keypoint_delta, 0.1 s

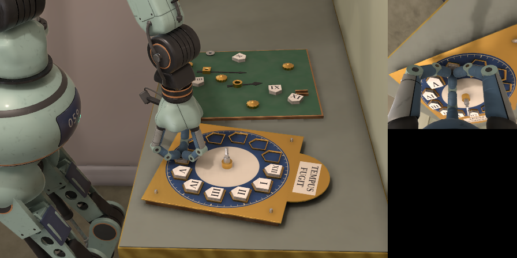R -65 757 979, -1 100 0, 93 1 36, 5, tips 0 -11 130, 9 6 130, -9 5 130. Base. Camera 781, -3 57 82, 100 5 0

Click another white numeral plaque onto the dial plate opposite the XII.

R501519500495500499503501502t500499501i500500501m500500501 B500500500
